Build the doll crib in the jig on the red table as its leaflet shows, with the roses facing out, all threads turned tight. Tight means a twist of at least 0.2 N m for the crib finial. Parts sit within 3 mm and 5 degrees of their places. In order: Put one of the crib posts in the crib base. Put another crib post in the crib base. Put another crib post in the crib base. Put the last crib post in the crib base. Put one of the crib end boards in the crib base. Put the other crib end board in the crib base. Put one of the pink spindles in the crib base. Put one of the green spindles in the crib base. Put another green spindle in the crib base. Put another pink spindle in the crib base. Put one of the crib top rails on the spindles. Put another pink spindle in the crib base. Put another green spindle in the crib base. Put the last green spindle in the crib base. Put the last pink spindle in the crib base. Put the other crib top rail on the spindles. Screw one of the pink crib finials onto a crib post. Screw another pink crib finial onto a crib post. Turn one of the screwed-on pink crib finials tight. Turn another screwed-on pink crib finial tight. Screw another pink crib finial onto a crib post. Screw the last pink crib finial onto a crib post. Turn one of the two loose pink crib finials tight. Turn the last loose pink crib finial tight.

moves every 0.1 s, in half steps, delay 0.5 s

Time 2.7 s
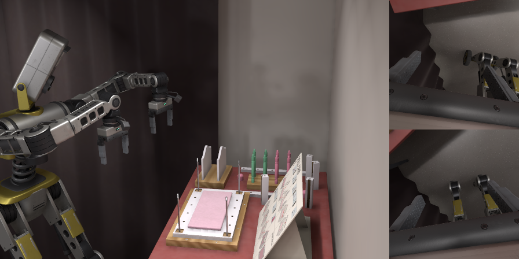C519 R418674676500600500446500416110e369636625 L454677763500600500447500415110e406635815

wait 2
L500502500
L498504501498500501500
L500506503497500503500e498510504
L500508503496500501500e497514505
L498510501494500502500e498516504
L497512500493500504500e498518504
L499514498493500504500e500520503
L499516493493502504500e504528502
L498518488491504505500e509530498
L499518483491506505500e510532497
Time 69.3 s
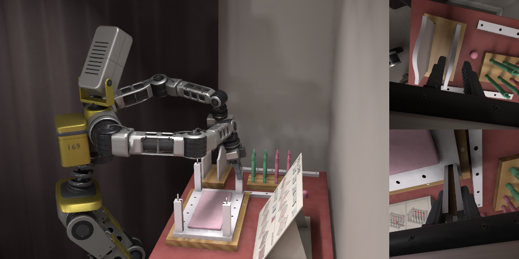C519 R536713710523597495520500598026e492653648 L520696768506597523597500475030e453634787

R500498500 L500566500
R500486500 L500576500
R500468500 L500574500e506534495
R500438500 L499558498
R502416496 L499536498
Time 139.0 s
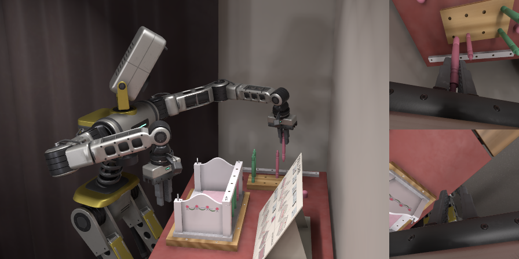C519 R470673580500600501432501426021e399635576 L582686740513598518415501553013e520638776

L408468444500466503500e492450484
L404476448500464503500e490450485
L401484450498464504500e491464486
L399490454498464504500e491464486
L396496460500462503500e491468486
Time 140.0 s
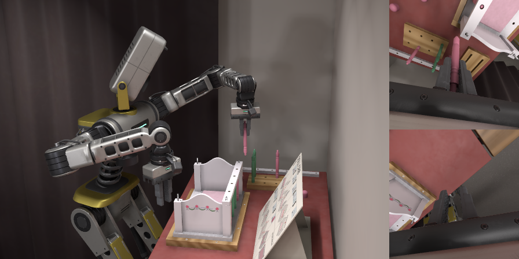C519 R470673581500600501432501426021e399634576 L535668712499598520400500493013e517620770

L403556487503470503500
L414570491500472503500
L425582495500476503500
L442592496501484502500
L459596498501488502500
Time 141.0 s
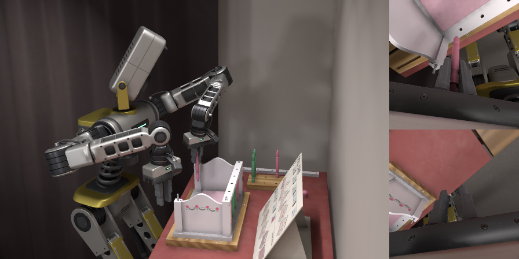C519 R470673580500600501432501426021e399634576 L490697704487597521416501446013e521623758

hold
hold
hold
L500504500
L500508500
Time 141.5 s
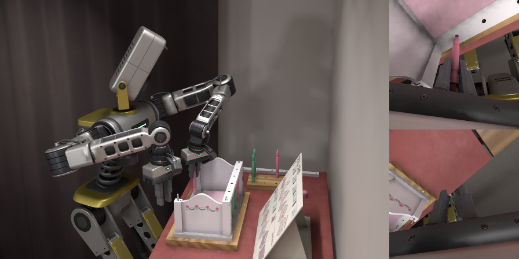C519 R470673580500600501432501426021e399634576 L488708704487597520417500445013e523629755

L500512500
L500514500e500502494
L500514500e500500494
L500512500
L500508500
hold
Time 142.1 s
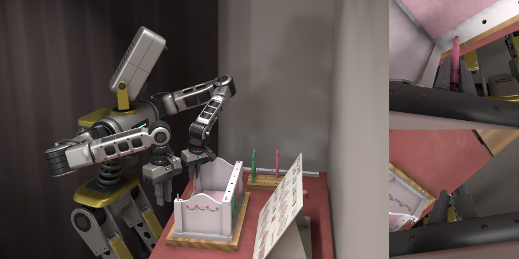C519 R470673580500600501432501426021e399634576 L488710704487597520417500445013e523630754

hold
L500500500
hold
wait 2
L500500500500500500513
hold
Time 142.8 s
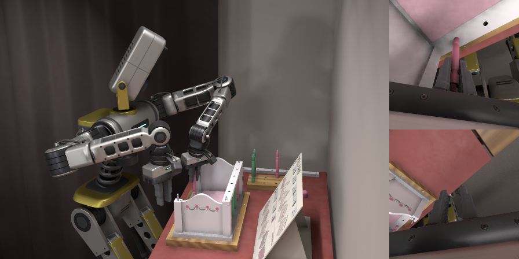C519 R470673581500600501432501426021e399634576 L488712704487597520417500445013e523630753

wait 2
L500494500
L500478500
L500454500500500500506
L501422502
L512406511
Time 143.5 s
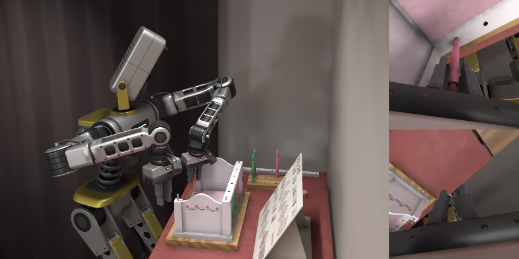C519 R470673580500600501432501426021e399634576 L488712704487597520417500445026e523630753

L536412530497504500500
L562434550493506498500e472490597
L581458565493508498500e469510609
L589478572493510498500e467528604
L592492572493510495500
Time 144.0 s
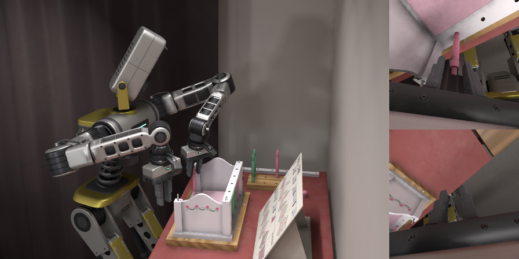C519 R470673580500600501432501426021e399634576 L489700705487597520417500445032e521624759

L592500572493510495500
L591506575493510495500
L591510575493510495500
L591514575493510495500
L593518574493510495500
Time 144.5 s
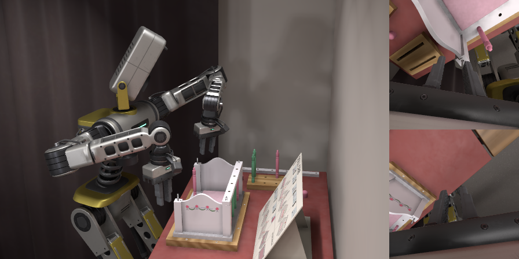C519 R470673581500600501432501426021e399635576 L507687719489598514413498451032e512627786

L593522574493510495500e473522533
L592524572494510492500
L588528570494510492500
L575532562495508494500
L554530543497506497500
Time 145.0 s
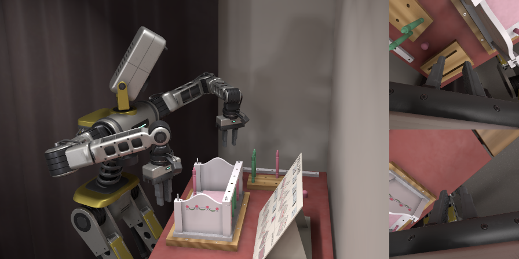C519 R470673580500600501432501426021e399634576 L531688739494600507409497459032e503638801

L532524526
L515514511500502497500
hold
hold
hold
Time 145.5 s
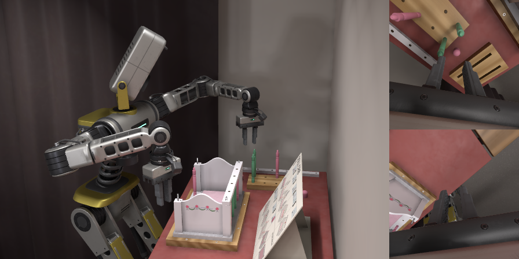C519 R470673581500600501432501426021e399634576 L552695756499600500406499467032e500642805

L500518497
L500538497
L500564497
L500578497
L500572500
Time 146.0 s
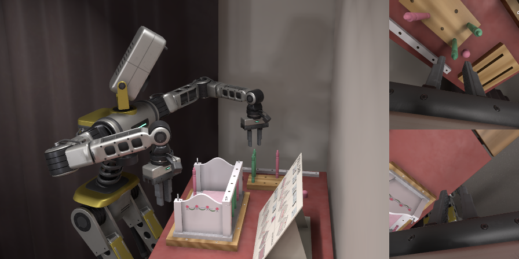C519 R470673580500600501432501426021e399634576 L555698758500600500405500468032e500643805

L500550500
L500526500
hold
hold
L500498500500500500468
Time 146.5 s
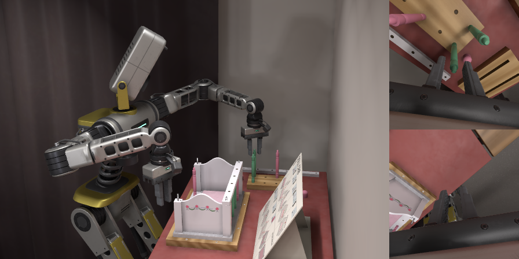C519 R470673581500600501432501426021e399634576 L555712758500600500405500468032e501645804

Le500490497
L500500500
hold
L500498500
L500484500
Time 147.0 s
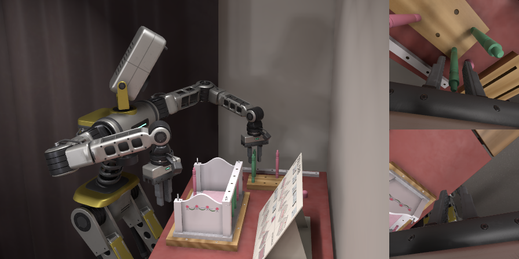C519 R470673581500600501432501426021e399634576 L555717758500600500405500468032e502646804

L500462500
L500432500
L497408500
L492394494
L484394484
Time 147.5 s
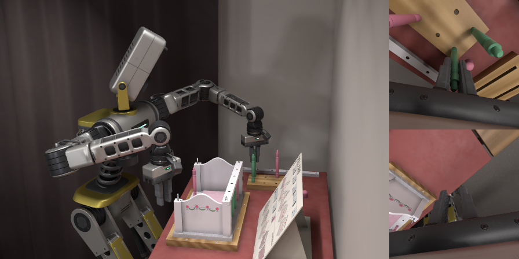C519 R470673581500600501432501426021e399635576 L555716758500600500405500468013e502645803

L470400470
L458410457
L447422446e507466486
L439436436
L431448430
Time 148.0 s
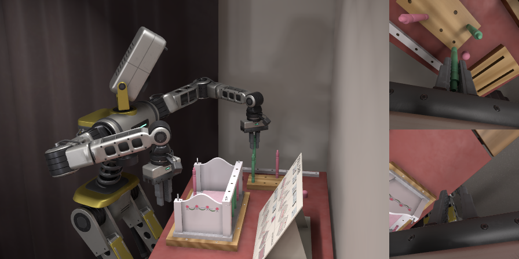C519 R470673581500600501432501426021e399635576 L554694757500600500405500468013e500641805

L427460425
L425470422
L423480421
L422490419e521460456
L422498419e520456452
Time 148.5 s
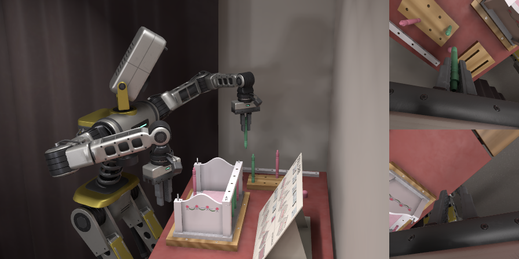C519 R470673581500600501432501426021e399635576 L541673743500600501405501468013e502634801

L422506419e521456444
L423514418
L423524418
L425534420
L427544423e520472415
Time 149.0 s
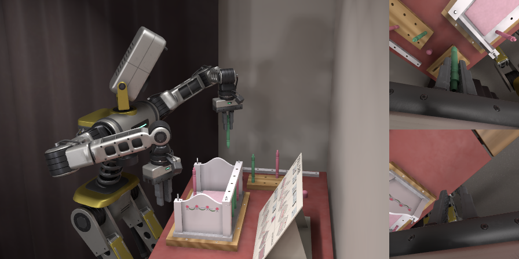C519 R470673581500600501432501426021e399634576 L521667723500600501405501468013e508623790

L432556429e516480411
L439570436e518494409
L448584444e518508409
L463596458496500501500e520522424
L474602472e519534435
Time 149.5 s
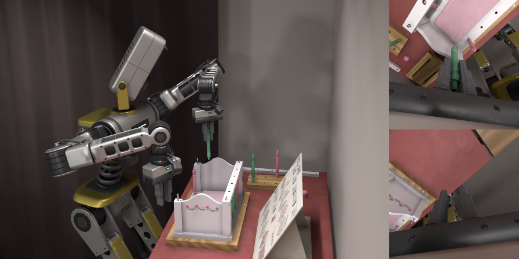C519 R470673580500600501432501426021e399634576 L500672702500600502405501468013e514614769

L487590485e517536452
L495572494498500501500e513534468
L499550498e509524482
L500534500
L500516500
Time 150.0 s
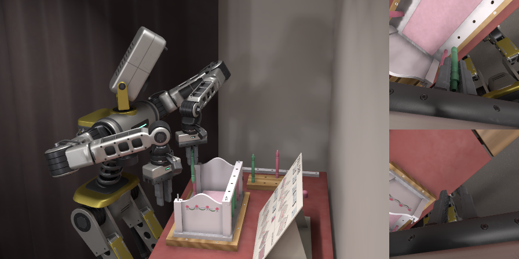C519 R470673580500600501432501426021e399634576 L487693688500600501405500468013e518617747

hold
hold
L502504499
L502508499
L502514499
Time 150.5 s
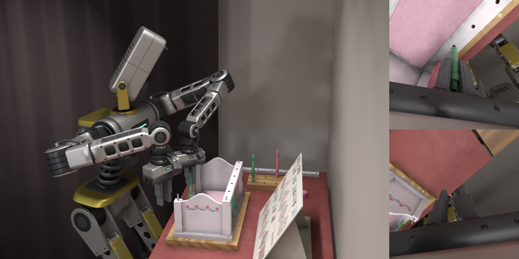C519 R470673580500600501432501426021e399634576 L486708687500600500405500468013e521622742

L500516500
L500516500
L500514500
hold
L500502500
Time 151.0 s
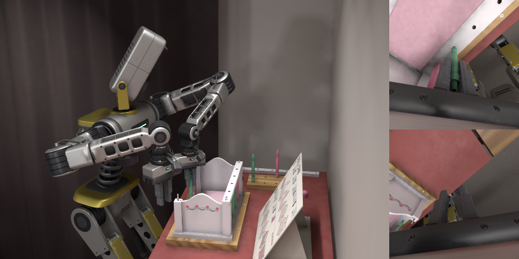C519 R470673580500600501432501426021e399634576 L486710686500600500405500468013e521623741

hold
hold
L500500500
hold
hold
hold
L500500500500500500513
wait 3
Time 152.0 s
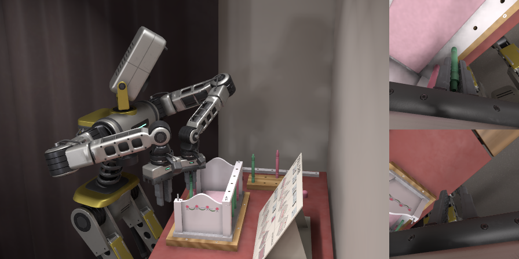C519 R470673581500600501432501426021e399634576 L486713687500600500405500468013e521625740

L500496500
L500482500
L500460500500500500506
L500432500
L508416506
L528416524
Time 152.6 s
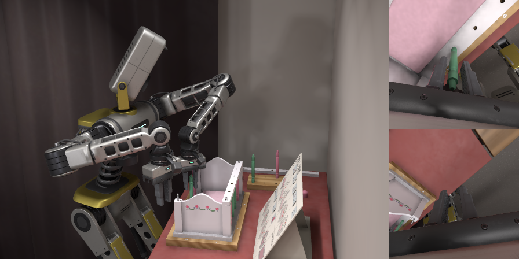C519 R470673580500600501432501426021e399634576 L486713687500600500405500468026e521625740

L549430543
L564452558e487498600
L574472563e487512602
L578486568e484524597
L582494570
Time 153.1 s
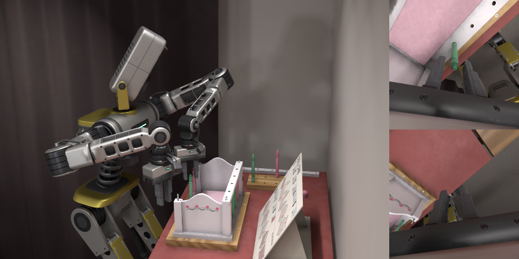C519 R470673580500600501432501426021e399634576 L487697688500600500405500468032e519617750

L582498570
L581504568
L581508568
L582510570e476530552
L582514570e476524543
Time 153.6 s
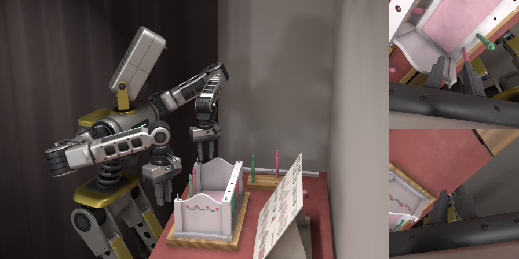C519 R470673580500600501432501426021e399634576 L505687704499600499405499468032e515622777

L581516568
L579518569
L578522568
L574526563
L565526555
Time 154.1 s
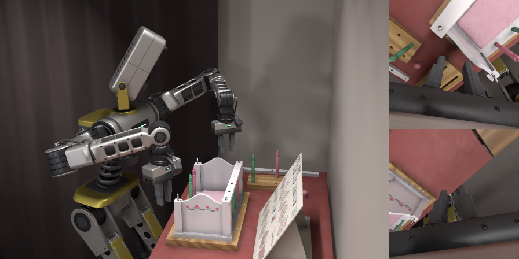C519 R470673581500600501432501426021e399635576 L527689722499600499405499468032e508631793

L545524538
L524518519
L511510507
hold
hold
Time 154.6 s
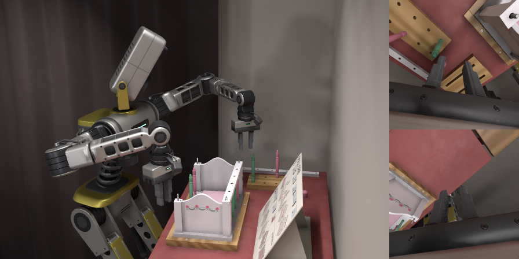C519 R470673581500600501432501426021e399634576 L547694740499600499405499468032e505637799

hold
hold
L500518497
L500538494
L499564496e506506495
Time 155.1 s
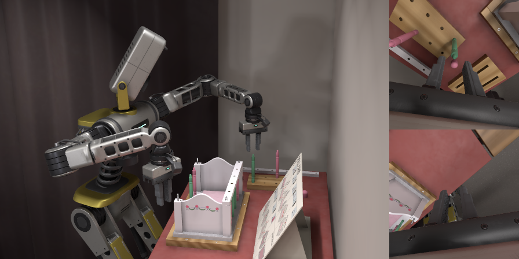C519 R470673580500600501432501426021e399634576 L552697744500600500405499468032e505638799

L500578497
L500570500
L500552500e504524499
L500526500
hold
hold
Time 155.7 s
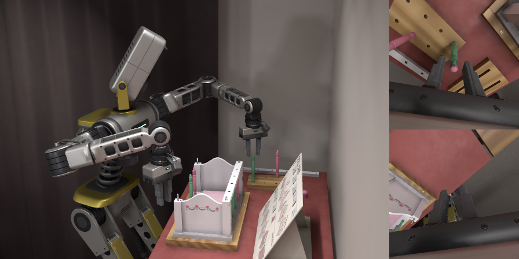C519 R470673580500600501432501426021e399634576 L552707743500600500405500468032e507640797

L500500500500500500468
hold
hold
hold
L500496500
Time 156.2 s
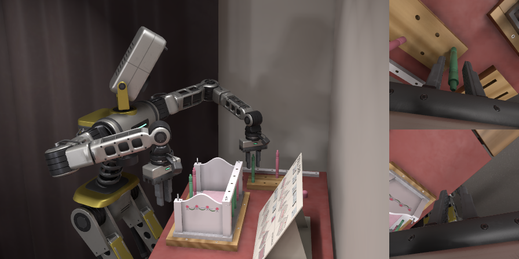C519 R470673581500600501432501426021e399634576 L552717743500600500405500468032e508643797

L500484500
L500464500
L499434498
L496408498
L489396491
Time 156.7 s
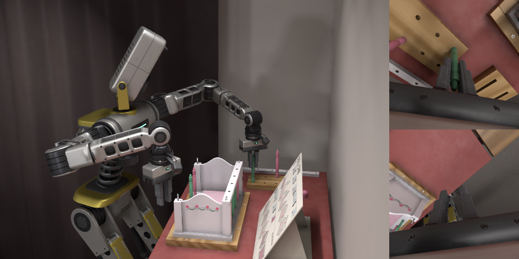C519 R470673580500600501432501426021e399634576 L552716743500600500405500468013e508643797

L482396481e497470497
L471400469e503462487
L461408460
L449420449
L441430439
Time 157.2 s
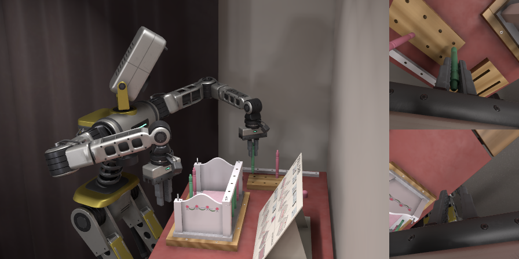C519 R470673581500600501432501426021e399634576 L551698742500600499405500468013e506640799

L435444432
L430458426500500500500e513458460
L426470424e514456454
L425480422e514458449
L423492421e516462442
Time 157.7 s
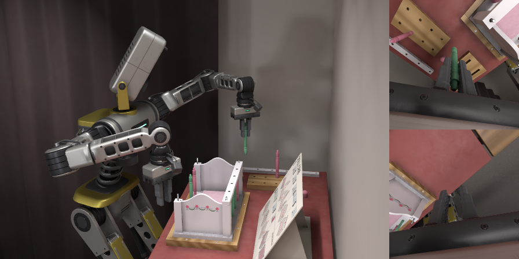C519 R470673581500600501432501426021e399634576 L540674731500600500405500468013e507630794

L423502421e516466435
L425512420e515468427
L426520421e513470422
L427528423e512476417
L429538424e509482411
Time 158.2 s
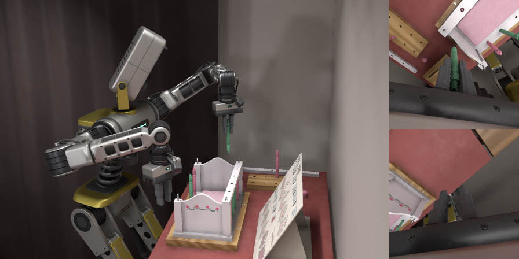C519 R470673581500600501432501426021e399634576 L520667710500600501405501468013e511619781

L430548426e507490408
L434556430e504496405
L440568435e503508404
L448578441e502516409
L459590454e503528419
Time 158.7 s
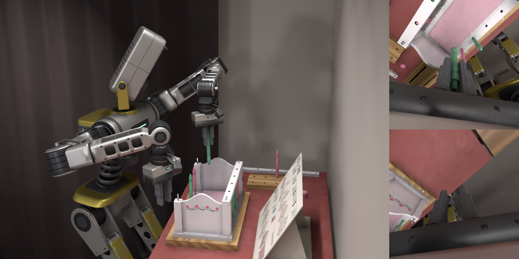C519 R470673581500600501432501426021e399634576 L500672689500600501405501468013e515612759

L469596463e503536429
L482586479e504536449
L494568490e506532469
L497548497e504522483
L500532500
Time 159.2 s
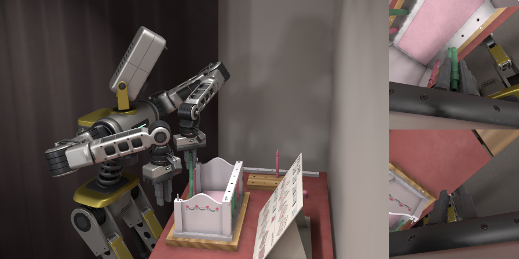C519 R470673580500600501432501426021e399634576 L485691674500600501405501468013e515614734

L500516500
hold
hold
hold
L503500497
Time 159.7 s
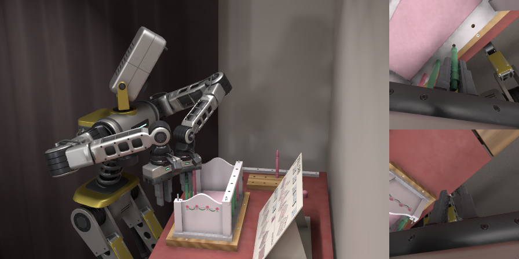C519 R470673580500600501432501426021e399635576 L482708671500600500405500468013e516621726

L503502497
L502506499
L500510500
L500512500
L500514500
L502514499
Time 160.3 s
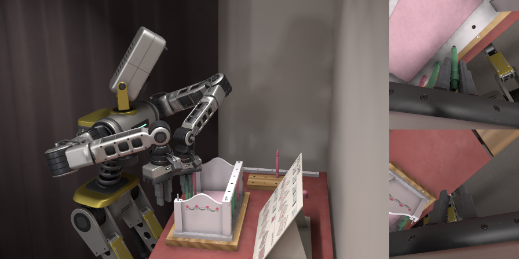C519 R470673580500600501432501426021e399635576 L483708670500600500405500468013e516622725

L502512499
L500508500
hold
hold
L500500500
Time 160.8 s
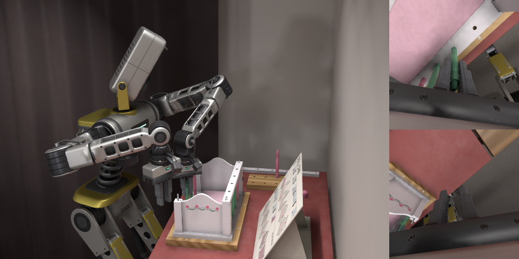C519 R470673581500600501432501426021e399635576 L483712670500600500405500468013e517624724

hold
hold
hold
L500500500500500500513
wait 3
L500494500
L500482500
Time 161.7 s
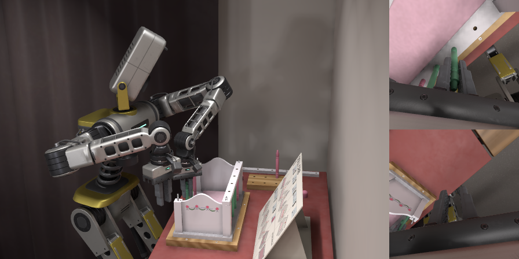C519 R470673580500600501432501426021e399635576 L483712670500600500405500468013e517624724

L500460500500500500506
L500428500
L511412509500498500500
L536420530500492500500
L558438551500486500500e506474589
L574458563500482500500e507486601
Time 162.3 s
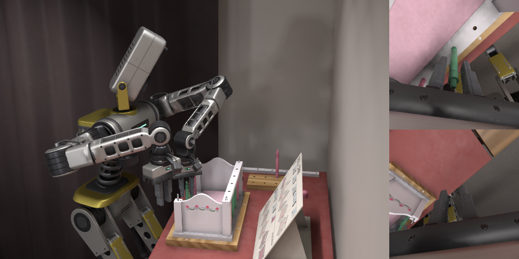C519 R470673580500600501432501426021e399635576 L483710670500600500405500468032e517622725

L578474568500482500500e505500600
L582486570501482502500e503512597
L585490570502480499500
L583494571502480499500
L583496571502480499500
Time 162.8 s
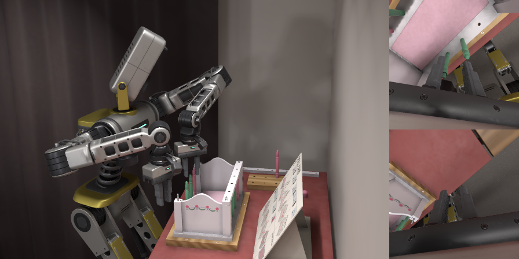C519 R470673581500600501432501426021e399634576 L491690678500600500408500461032e517615745

L583500571500480500500
L583502571500482500500e484522565
L582504570502482499500
L582504570502480499500
L583506571502480499500
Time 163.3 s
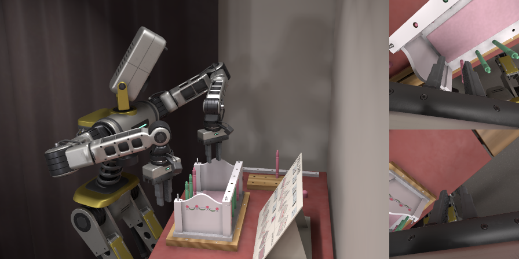C519 R470673580500600501432501426021e399635576 L513687697500600500416500446032e516620770

L583508571502480499500
L582510570502480499500e489516525
L582510570500482500500e491510518
L583510568500482500500
L582512570502480499500
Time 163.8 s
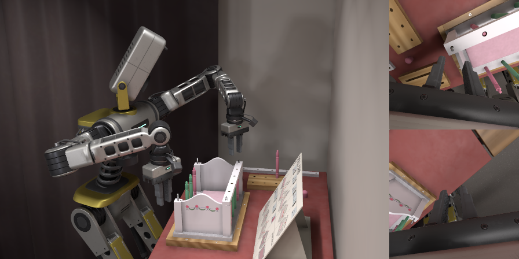C519 R470673580500600501432501426021e399634576 L535688716499600500427499431032e512627785

L582516570502480499500
L581518568502482499500
L578520565502482499500
L567522556500484497500
L546520537499488498500
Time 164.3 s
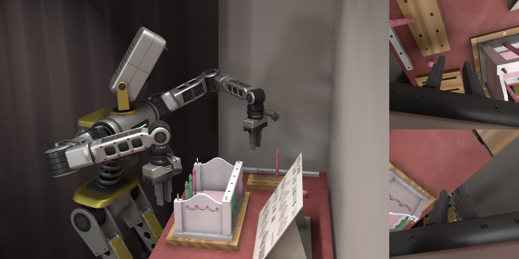C519 R470673581500600501432501426021e399635576 L557691735499600500441499420032e511631790

L527516519
L511508507502498499500
hold
hold
L503516497
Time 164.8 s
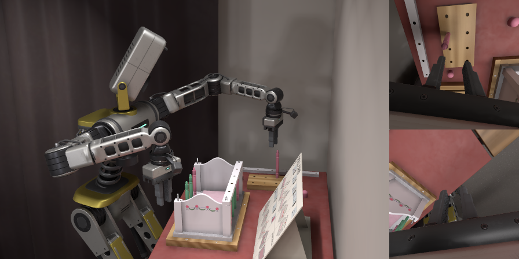C519 R470673581500600501432501426021e399635576 L577696752500600500454500411032e514635786

L505538496
L503564495
L500578497
L500572500
L500552500
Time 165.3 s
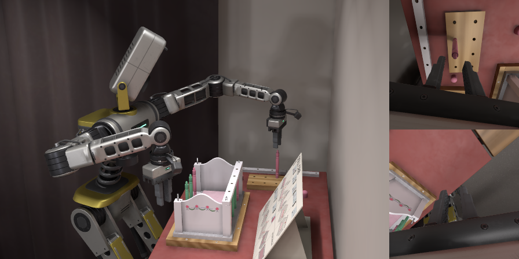C519 R470673580500600501432501426021e399635576 L579698754500600500456500410032e515636785

L500526500
L500508500
hold
L500500500500500500468
hold
